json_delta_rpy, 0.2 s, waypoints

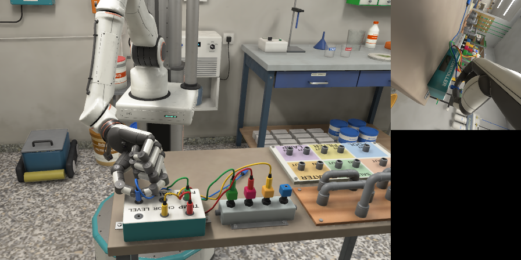R 741 118 79, 94 11 -31, -10 99 5, 0, tips 24 54 154, 26 80 156, 9 64 89, -15 61 79, -31 60 72. Base. Camera 1348 288 547, -90 -7 -43, -9 100 3

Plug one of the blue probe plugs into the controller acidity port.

{"arm": {"position": {"x": -0.8, "y": -0.1, "z": -3.8}, "rotation": {"roll": -0.3, "pitch": 0.1, "yaw": 0.0}, "thumb": {"thumb_x": 3.1, "thumb_y": 16.3, "thumb_z": -8.5}, "index": {"index_x": 4.0, "index_y": -17.9, "index_z": -10.1}, "middle": {"middle_x": 0.0, "middle_y": 0.0, "middle_z": -0.5}, "ring": {"ring_x": 0.3, "ring_y": 0.0, "ring_z": -0.1}, "little": {"little_x": 1.0, "little_y": -0.7, "little_z": 0.3}}}
